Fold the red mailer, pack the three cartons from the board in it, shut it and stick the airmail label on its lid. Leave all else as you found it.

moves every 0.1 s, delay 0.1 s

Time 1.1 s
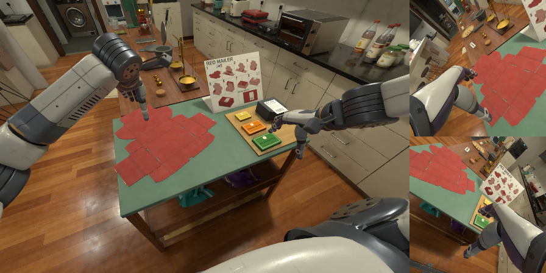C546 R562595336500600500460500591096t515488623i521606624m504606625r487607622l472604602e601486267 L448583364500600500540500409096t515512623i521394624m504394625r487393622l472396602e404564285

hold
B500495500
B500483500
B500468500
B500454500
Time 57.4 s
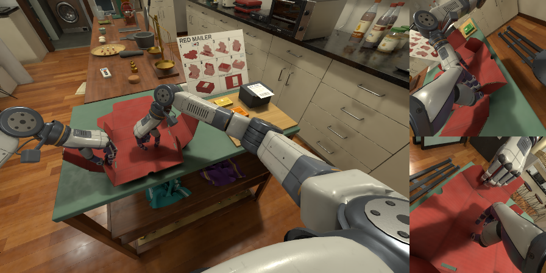C546 R447623356499600501408500460013t515528625i515567626m507543574r491540566l479539560e541589336 L421611330503600495413500452000t516460624i521448625m503447626r487453622l473451609e373581247

Ri500503501 L491513518497499499500
L492514517497499499500
Rt501499500 L493516516497500499500
Ri500504500 L493517515497500498500
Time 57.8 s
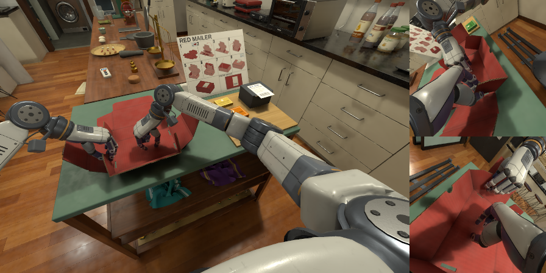C546 R447623356499600501408499460013t515527624i515566626m507543574r491540566l479539560e541589336 L418614336505599491413500451000t516460624i522448624m504447627r487453622l473451609e377581253

L494518514497500498500
L495518512497500499500
L496516509i498510496m500513492
L497514507498499500500
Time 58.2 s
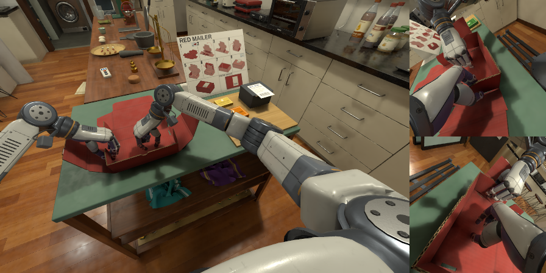C546 R447623356499600501408500460013t515527624i515567625m507543574r491540566l479539560e541589335 L417619340508599486412500452000t516460624i522448624m504447627r487453622l473451609e380582258

Ri500503501 L497511505
L498507504e500498501
Rt501499501
hold
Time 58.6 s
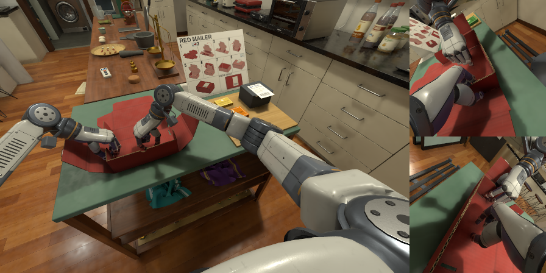C546 R447623356499600501408500460013t515527624i515567625m507543574r491540566l479539560e541589335 L416621341508598485413500451000t516460624i521448624m501447626r487453622l473451609e382583260

Lt500479492i499508497
L499503503t500490497i500504499m502505497
Ri500503501 L498501503t500501500i500499500m500499500
Rt501498500 L498500503t500502500i500497500m500497500r500497500l500497500
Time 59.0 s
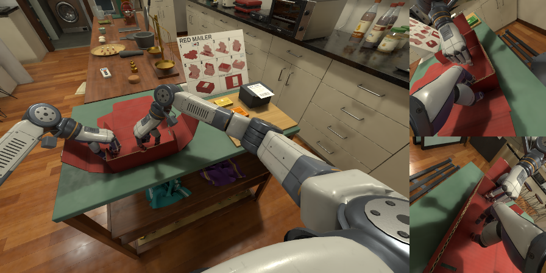C546 R447623356499600501408500460013t515527624i515567625m507543574r491540566l479539560e541589335 L417621341508599485413500451000t516461625i521448625m501447626r487453622l473451609e381582260

L498500503t500504500i500495500m499496500r500495500l500495500
L500490500t500512499i500486500m499485499r499483501l499483500
L501475498501500500500t499512500i500489501m501488500r500486500l499486500
Rt500499501i499504501 L500461498505500502500t499507500i500493501m503492500r500492500l500491500
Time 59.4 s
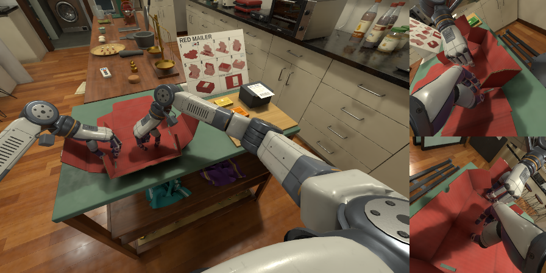C546 R447623355499600500408499460014t515526624i516566625m507543574r491540566l479539560e541589335 L417618341508599485413500451017t516470624i521438625m500437625r487441622l472439609e381581259

L498454501510500505500m503499500r501494500l501494500
L497459506513500507500i500499500
Ri499504501 L495468511514500508500
L492481518510500506500e498487503
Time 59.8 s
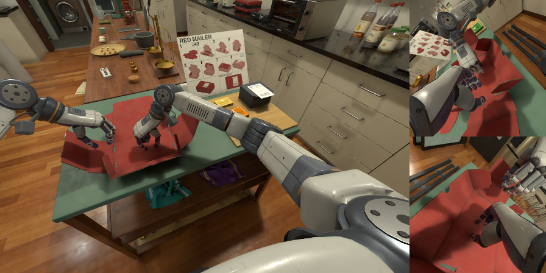C546 R447623355499600501408499460013t515527625i515566626m507543574r491540566l479539560e541589335 L416600342500600501413500451025t515474624i521434625m503433626r488433622l473431609e377575257

Ri499505501 L488493525506500504500
L484503534504500502500
L481509540503500502500
L481512540503500502500
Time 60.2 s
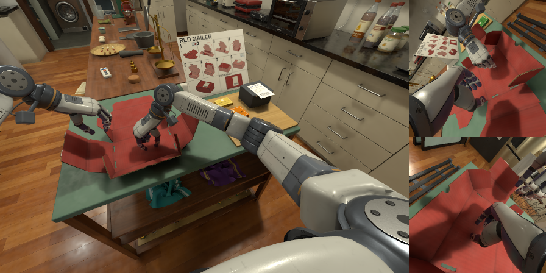C546 R447622355499600501408499460013t515527625i515566626m507543574r491540566l479539560e541589335 L410596354494599510413500451025t515474624i521434625m503433625r488433622l473431609e379571262

L484513534503500502500
L488518525
Ri500505500 L492526516
L495528508
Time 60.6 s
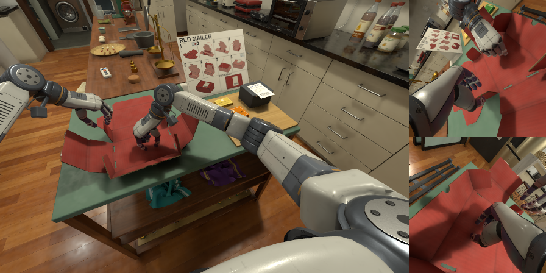C546 R447622355499600501409499460013t515527625i515566626m507543574r491540566l479539560e541589335 L404603366492599513413500451025t515474624i521434625m503433625r488433622l473431609e387569272

Rt501498500 L498525504
L499516502
L500508501
hold
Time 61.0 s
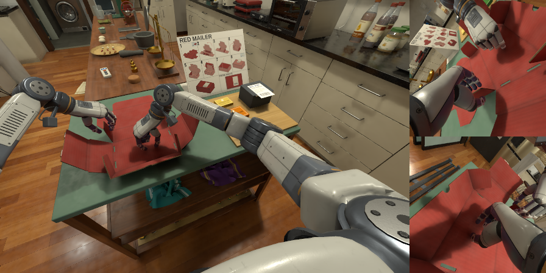C546 R448623355500600501408500460014t515527624i515568625m507543574r491540566l479539560e541588335 L403611367492599513413500451025t515474624i521434625m503433625r488433622l473431609e389573273

Ri499503501 L499501501
Lt500496500i500503500
Lt502479497i500513497
Li500516495
Ri499503501 Lt502486498i500516494
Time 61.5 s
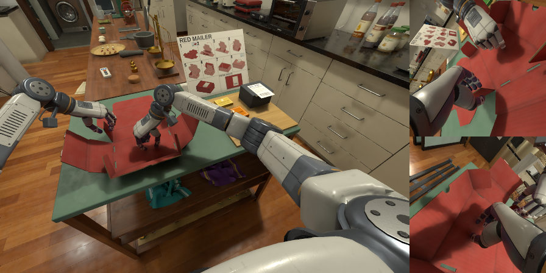C546 R447623355499600501409499460014t515526624i515567625m507543574r491540566l479539560e541589335 L403611367492599513413500451016t515467624i521439625m503433625r488433622l473431609e389573272

Lt501492499i499515493
Rt501499501 Lt502487497i499515493
Ri499503501 Lt502482493i499515492
Rt501500501 Lt503477490
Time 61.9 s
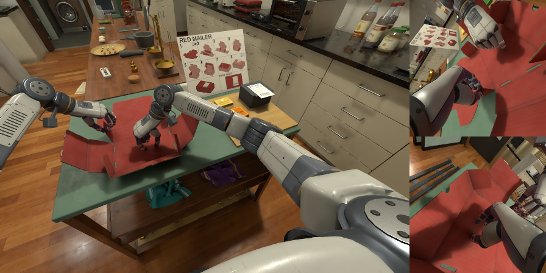C546 R447623355499600500409499460014t515526624i515567625m507543574r491540566l479539560e541589335 L403611367492599514413500451004t516459624i522447622m503433625r488433622l473431609e389573272

Lt501478490
Lt499476489
Lt499476488
hold
